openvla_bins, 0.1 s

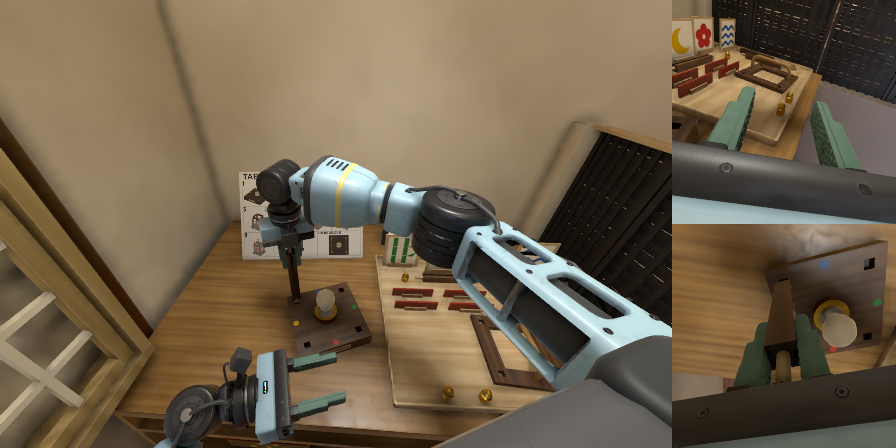R -107 89 601, 0 82 57, 95 -18 26, 21. L -4 255 416, 97 -13 19, 23 56 -80, 52. Base. Camera 1454, 0 -82 -57

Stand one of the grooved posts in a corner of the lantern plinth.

128 130 129 128 128 128 2 128 128 128 128 128 128 120 128 128 128
